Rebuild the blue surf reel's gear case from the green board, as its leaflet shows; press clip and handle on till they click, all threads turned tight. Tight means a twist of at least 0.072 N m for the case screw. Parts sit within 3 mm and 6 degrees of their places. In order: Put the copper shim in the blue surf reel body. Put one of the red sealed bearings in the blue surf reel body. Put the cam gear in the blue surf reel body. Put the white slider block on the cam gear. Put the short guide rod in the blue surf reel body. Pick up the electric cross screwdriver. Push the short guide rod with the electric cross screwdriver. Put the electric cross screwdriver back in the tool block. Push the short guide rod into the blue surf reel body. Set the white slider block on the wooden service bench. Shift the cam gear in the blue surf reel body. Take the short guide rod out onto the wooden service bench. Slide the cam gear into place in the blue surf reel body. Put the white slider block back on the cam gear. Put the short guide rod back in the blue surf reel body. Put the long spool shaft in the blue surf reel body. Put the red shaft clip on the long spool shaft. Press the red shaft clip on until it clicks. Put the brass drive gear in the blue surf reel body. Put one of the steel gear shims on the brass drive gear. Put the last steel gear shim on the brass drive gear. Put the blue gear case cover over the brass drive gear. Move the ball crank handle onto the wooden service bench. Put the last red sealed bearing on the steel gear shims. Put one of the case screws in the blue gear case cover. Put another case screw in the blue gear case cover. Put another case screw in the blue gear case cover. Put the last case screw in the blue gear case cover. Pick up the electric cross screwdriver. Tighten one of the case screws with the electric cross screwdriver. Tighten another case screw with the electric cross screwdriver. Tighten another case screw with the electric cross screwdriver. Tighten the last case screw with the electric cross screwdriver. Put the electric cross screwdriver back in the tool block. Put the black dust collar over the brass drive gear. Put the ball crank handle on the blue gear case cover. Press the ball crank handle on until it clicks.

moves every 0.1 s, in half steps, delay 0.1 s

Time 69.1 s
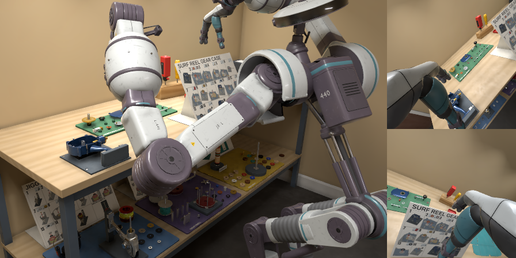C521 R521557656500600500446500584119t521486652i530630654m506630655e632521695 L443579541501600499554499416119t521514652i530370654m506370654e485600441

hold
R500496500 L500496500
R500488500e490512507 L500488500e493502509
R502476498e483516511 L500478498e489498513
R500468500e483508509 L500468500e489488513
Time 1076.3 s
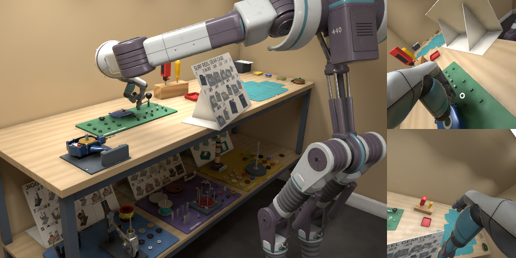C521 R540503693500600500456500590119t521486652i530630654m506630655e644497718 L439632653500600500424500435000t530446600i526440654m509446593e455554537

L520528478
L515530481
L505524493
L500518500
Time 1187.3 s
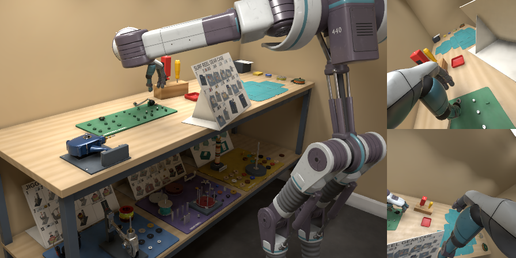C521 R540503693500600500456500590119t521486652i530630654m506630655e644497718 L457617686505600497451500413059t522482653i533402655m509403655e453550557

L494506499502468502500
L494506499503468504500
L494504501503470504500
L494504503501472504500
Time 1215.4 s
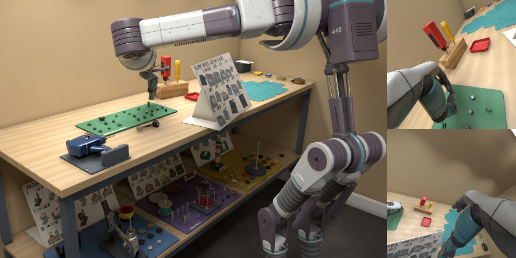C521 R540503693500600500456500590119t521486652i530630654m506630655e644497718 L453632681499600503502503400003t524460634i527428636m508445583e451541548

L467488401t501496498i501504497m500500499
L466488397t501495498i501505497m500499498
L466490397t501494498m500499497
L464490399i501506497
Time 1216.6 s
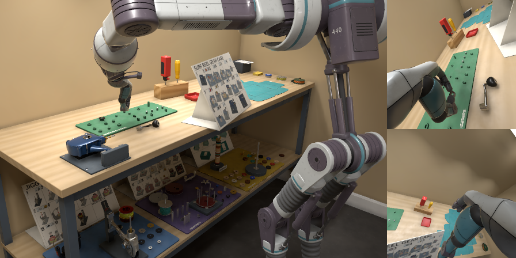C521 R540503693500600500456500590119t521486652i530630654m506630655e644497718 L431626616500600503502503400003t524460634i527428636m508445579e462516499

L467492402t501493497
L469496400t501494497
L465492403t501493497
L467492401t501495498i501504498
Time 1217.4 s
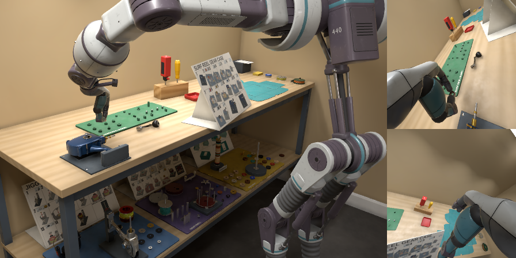C521 R540503693500600500456500590119t521486652i530630654m506630655e644497718 L417622574500600504501504400004t524460634i527428636m508444579e477509477

L467494402
L470496410498500500500
L476498427t501496499
L482500447
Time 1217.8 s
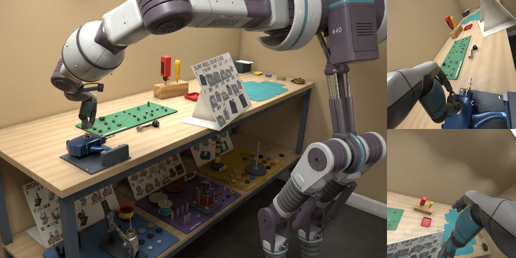C521 R540503693500600500456500590119t521486652i530630654m506630655e644497718 L410621554500600503501503400003t524460633i527428635m508445583e484510470

L490502471m500500501
L496500489
L498500498t500496498
hold
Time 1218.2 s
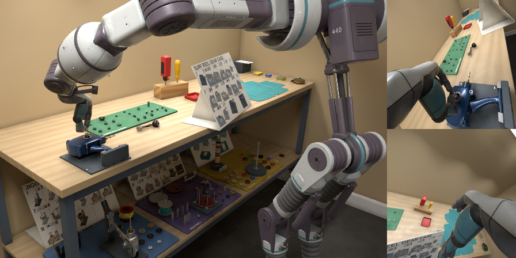C521 R540503693500600500456500590119t521486652i530630654m506630655e644497718 L408621548500600503501503400003t524460634i527428635m508445583e485510468

hold
hold
hold
L501506504500502500500
L503514507
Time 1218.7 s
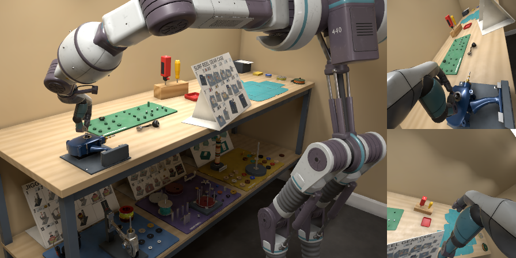C521 R540503693500600500456500590119t521486652i530630654m506630655e644497718 L408622548500600503501503400003t524460634i527428635m508445583e485510469

L503516506
L500512502
L500510500
L500510500
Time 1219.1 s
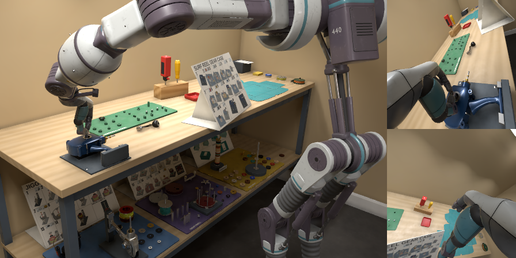C521 R540503693500600500456500590119t521486652i530630654m506630655e644497718 L409624549500600503500503400003t524460634i527428635m508445583e484511469

hold
hold
hold
L502508500
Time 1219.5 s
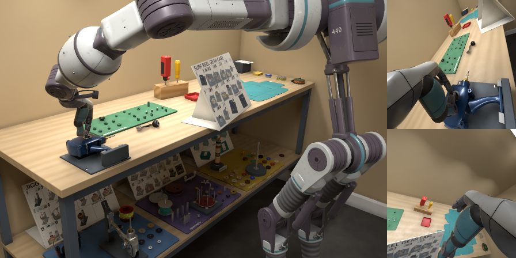C521 R540503693500600500456500590119t521486652i530630654m506630655e644497718 L409625549500600503500503400003t524460634i527428635m508445583e484512470

L502514500
L500514500
L498512500
L500510500
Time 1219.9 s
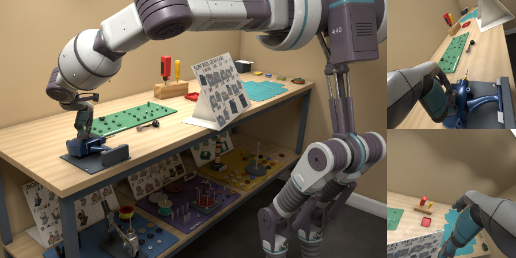C521 R540503693500600500456500590119t521486652i530630654m506630655e644497718 L409628549500600503500503400003t524460634i527428635m508445583e483513470

L500508500t500498499i500503499
Lt500499500i500501500
Lt500501500i500499500
hold
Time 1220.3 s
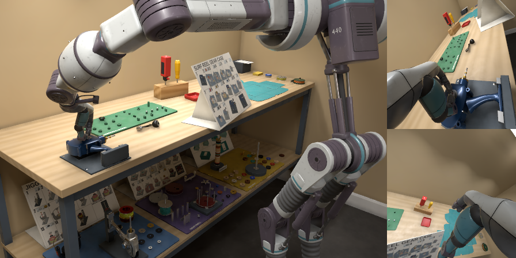C521 R540503693500600500456500590119t521486652i530630654m506630655e644497718 L409629549500600503500503400003t524460634i527428636m508445583e483513471

Lt500502500i500498500
Lt500503500i499495500m500501504
Lt500504500i499493500m500501506
Lt500502500m500500507
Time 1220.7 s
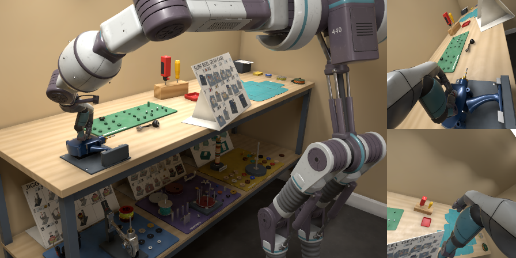C521 R540503693500600500456500590119t521486652i530630654m506630655e644497718 L409629549500600503500503400007t524462634i526425636m508446585e483513471

Lm500500505
Lm500500503
Lm500500502
L500494500
L500488500
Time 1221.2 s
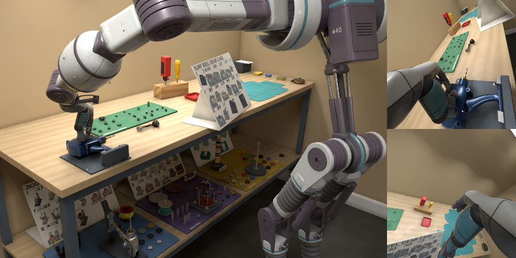C521 R540503693500600500456500590119t521486652i530630654m506630655e644497718 L409629549500600503500503400010t524464634i526420636m508446592e483513471

L500476500
L500466500
L500448500
L502440500
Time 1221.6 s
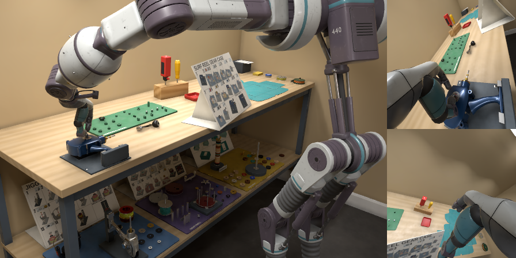C521 R540503693500600500456500590119t521486652i530630654m506630655e644497718 L408624549500600503500503400011t524464634i526420636m508446592e484512469

L500458500
L500482500
hold
hold
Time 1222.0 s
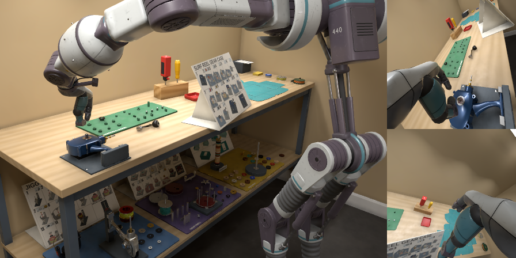C521 R540503693500600500456500590119t521486652i530630654m506630655e644497718 L409615549500600503500503400011t524464634i526420636m508446592e487508467

hold
hold
L503498506500502500500t500498500i500502500
L505500515t500499499i500501499
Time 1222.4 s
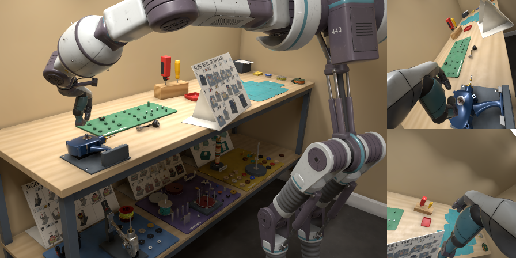C521 R540503693500600500456500590119t521486652i530630654m506630655e644497718 L409616549500600503500503400011t524464634i526420636m508446592e487508467

L510502533500502500500t500497499i500503499m500500499
L516504552500502500500t500498500i500502500m500500501
L524506573500504500500t500500499i500501500m500500501
L531510586500504500500t500498499i500503499m500500498
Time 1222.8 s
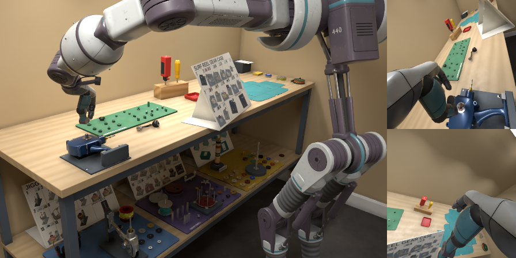C521 R540503693500600500456500590119t521486652i530630654m506630655e644497718 L411616556500600503499503400007t524461633i526422635m508446592e485508469

L535514595500504500500t500499500i500501500m500499500
L534512601500504500500i500502499m500500499
L536514605500504500500t500500501i500499501m500500502
L537514607500504500500
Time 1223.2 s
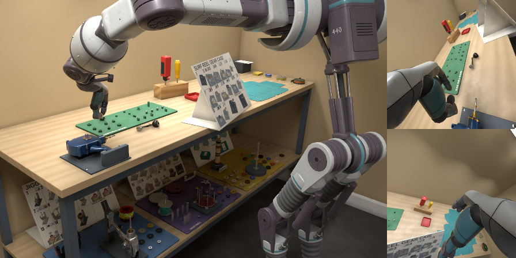C521 R540503693500600500456500590119t521486652i530630654m506630655e644497718 L418619576500600502496502400005t524460633i526424635m508445592e478508477

L536514603502504502500m500500501
L534514601502504502500
L536514603502504500500
L536516605500504500500
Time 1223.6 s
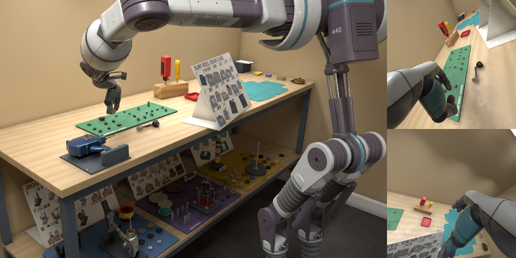C521 R540503693500600500456500590119t521486652i530630654m506630655e644497718 L426622598500600502493502400006t524460633i527423636m508446593e469511487

L536516605
L536516605500504500500
L536516603502504500500
L536516601502504502500
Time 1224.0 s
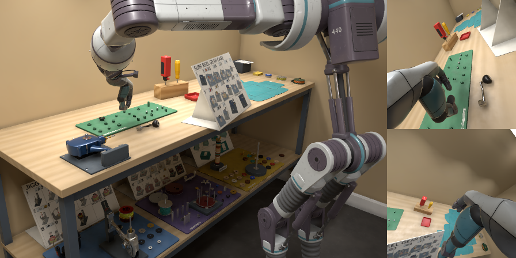C521 R540503693500600500456500590119t521486652i530630654m506630655e644497718 L433625621501600502490502401006t524460633i527423636m508446593e461518501

L536518601502504502500
L533516599500504500500
L531516590500504500500
L528514580
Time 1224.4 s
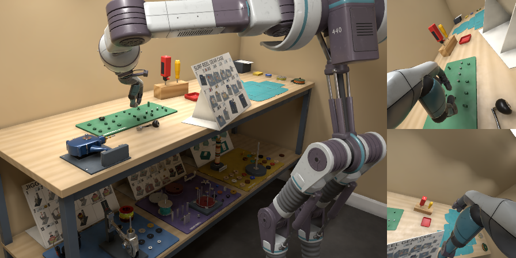C521 R540503693500600500456500590119t521486652i530630654m506630655e644497718 L441629643501600502487502401006t524460633i527423636m508446593e455527516

L522514563502504502500
L517510544e491512540
L508506523
hold
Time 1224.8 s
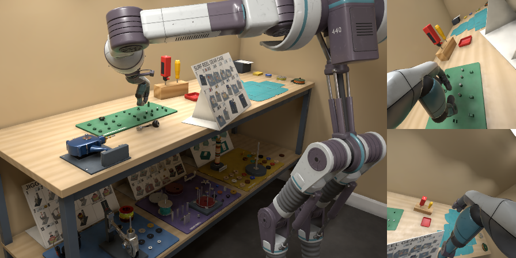C521 R540503693500600500456500590119t521486652i530630654m506630655e644497718 L446632657501600502485502401006t524460633i527423636m508446593e452532528

L502504500
hold
hold
hold
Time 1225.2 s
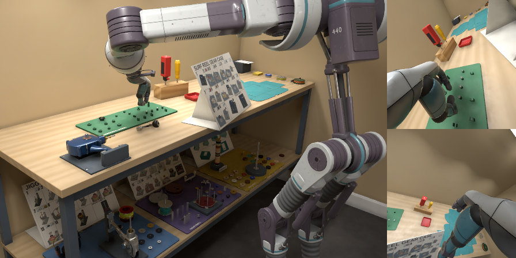C521 R540503693500600500456500590119t521486652i530630654m506630655e644497718 L446632658500600503485503401006t524460633i527423636m508446593e452532529

hold
L508522500500502500500
L514544499
L510546500
L500530500
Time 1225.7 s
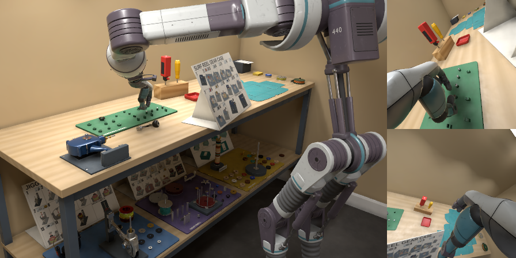C521 R540503693500600500456500590119t521486652i530630654m506630655e645497718 L448638658501600502484503401006t524460633i527423636m508446593e452534530

L500516500
L502508500
hold
hold
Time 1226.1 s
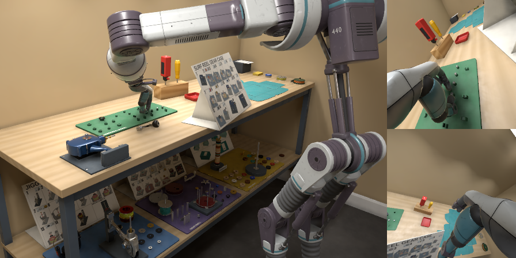C521 R540503693500600500456500590119t521486652i530630654m506630655e644497718 L448642658500600503484503401006t524460633i527423636m508446593e452536531

Lt500498500i500502500
Lt500495500i500505500
hold
Lt500496500i501505500
Lt500497500i501505500
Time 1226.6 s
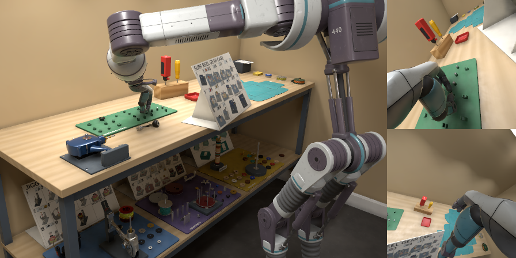C521 R540503693500600500456500590119t521486652i530630654m506630655e644497718 L448642658500600503484503401000t524456633i527427636m508446593e452536531

Lt500497500i501505500
Lt500497500i500505500
Lt500500499i500501499
Lt500498498i500502498m500500498
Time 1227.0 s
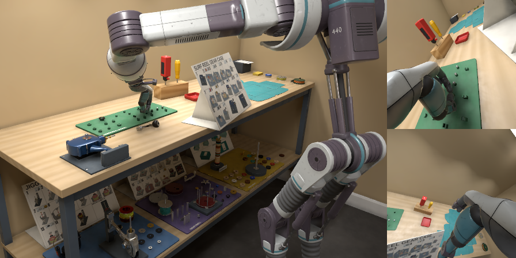C521 R540503693500600500456500590119t521486652i530630654m506630655e644497718 L448641658500600503484503401000t524454634i527432636m508446593e452536531

Li501503498m500501496
L500500500t501497498
L500494500t501496499i501504499m500500496
L500488500m500500496
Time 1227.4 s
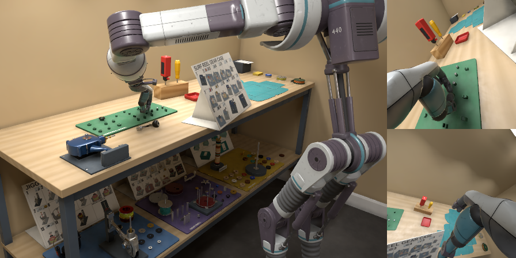C521 R540503693500600500456500590119t521486652i530630654m506630655e644497718 L448641658500600503484503401000t524454633i528432635m509447589e452536531

L500478500m500500496
L500472500m500500496
L500466500
L500466500m500500496
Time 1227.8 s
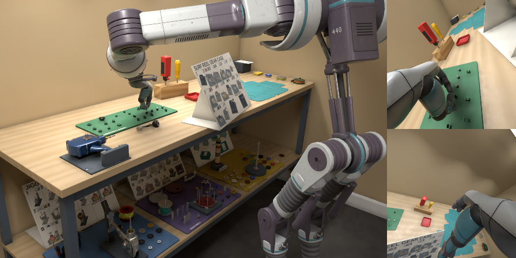C521 R540503693500600500456500590119t521486652i530630654m506630655e644497718 L448636658500600503484503401000t524454633i528432636m509446584e452534530

L500476500
hold
L498498500m500499498
hold
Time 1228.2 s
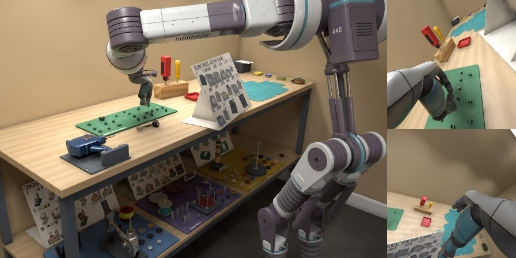C521 R540503693500600500456500590119t521486652i530630654m506630655e644497718 L448632658500600503484503401000t524454633i528432636m509446581e452533528

hold
hold
L499496494
L497492486
L492488469500500498500
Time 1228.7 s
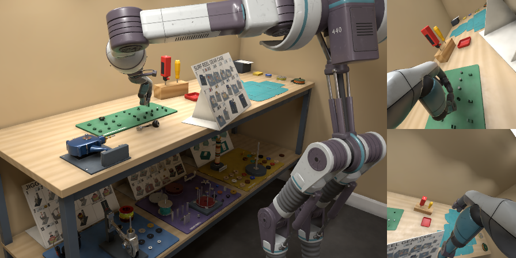C521 R540503693500600500456500590119t521486652i530630654m506630655e644497718 L448632658500600503484503401000t524454633i528432636m509445580e452532528

L488488449
L482488426
L479488410500500498500
L473486401
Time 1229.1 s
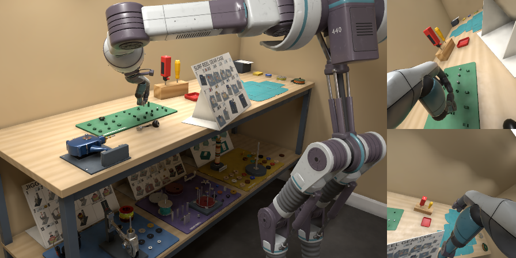C521 R540503693500600500456500590119t521486652i530630654m506630655e644497718 L446629647501600503484503401000t524454633i528432636m509445580e454528519

L472488397
L472490397497502496500
L474492397e529466437
L474494397e531470439
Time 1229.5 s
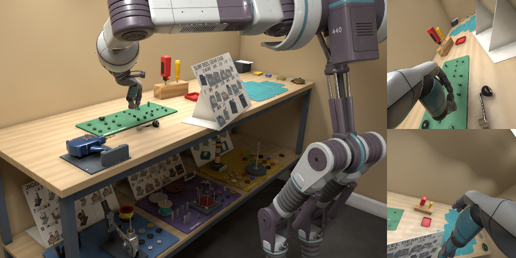C521 R540503693500600500456500590119t521486652i530630654m506630655e644497718 L440627625502600502483503401000t524454633i528432636m509445580e460519504

L473494393
L471490393500500498500
L475498389497500496500
L471494393
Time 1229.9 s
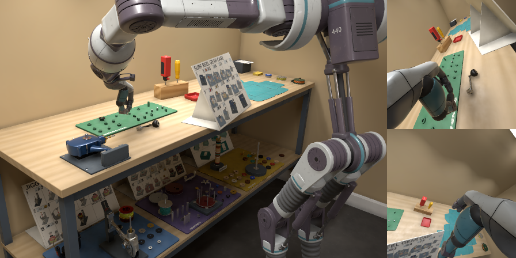C521 R540503693500600500456500590119t521486652i530630654m506630655e644497718 L434625602503600502483503401000t524454633i528432636m509445580e467512491

L472494395
L472498397497500496500
L474498397
L474496397
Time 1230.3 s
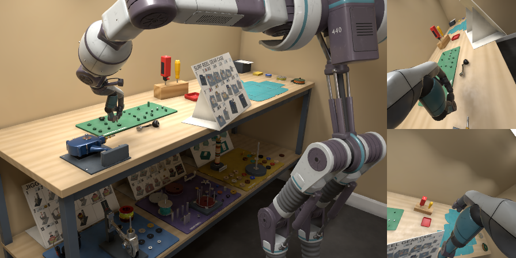C521 R540503693500600500456500590119t521486652i530630654m506630655e644497718 L429624580505600502483502401000t524454633i528432636m509445580e475508480

L474498399500500498500
L476498407499500496500
L480500418
L484502438
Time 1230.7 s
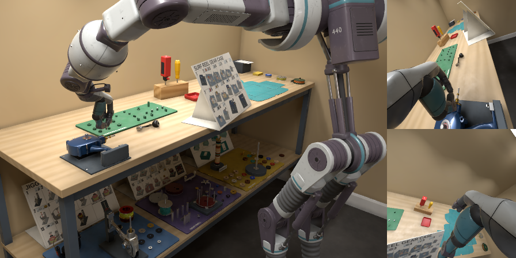C521 R540503693499600500456500590119t521486652i530630654m506630655e644497718 L423623558506600502483503401000t524454633i528432636m509445580e482506473

L489504455
L494502477498500498500
L497502493
L498502498
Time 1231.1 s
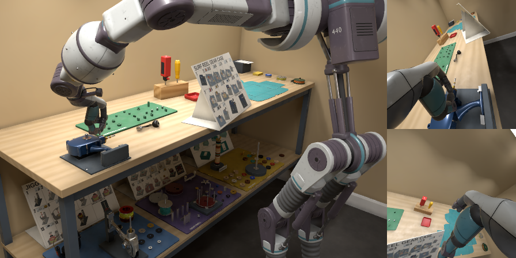C521 R540503693500600500456500590119t521486652i530630654m506630655e644497718 L421624548507600502483503401000t524454633i528432636m509445580e484507470

hold
hold
hold
hold
L500510500500502500500
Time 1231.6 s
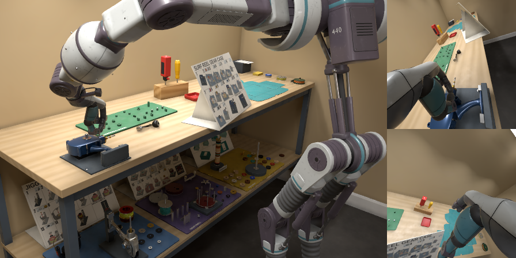C521 R540503693500600500456500590119t521486652i530630654m506630655e644497718 L421624547508600501483502401000t524454633i528432636m509445580e484507470

L500520498
L500520498
L500516500
L502512500
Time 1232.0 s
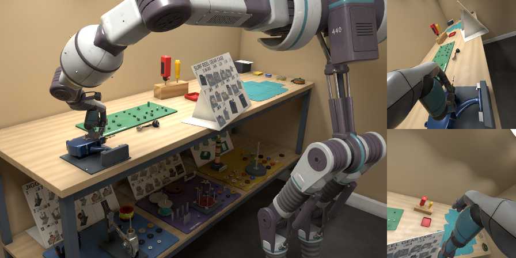C521 R540503693500600500456500590119t521486652i530630654m506630655e644497718 L421628547508600501482502402000t524454633i528432636m509445580e482508472

L502510500
L500504500500500502500
hold
hold
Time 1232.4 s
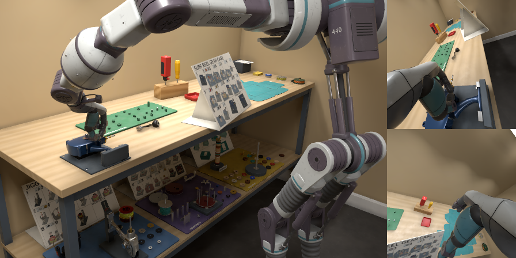C521 R540503693500600500456500590119t521486652i530630654m506630655e644497718 L421629547507600501482502402000t524454633i528432636m509445580e482509472

hold
L500504500
L500508500t500497498i500503498
Lt500499499i500501499
Lt500501500i500499500
